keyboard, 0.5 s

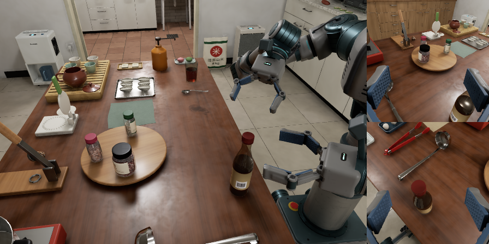R 169 346 535, -47 60 -65, -81 0 58, 96. L 162 321 339, -84 12 52, 52 -5 85, 96. Camera 630, -1 60 80, 100 1 0

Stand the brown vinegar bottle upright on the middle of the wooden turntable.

R> d9 f25 s17 i1
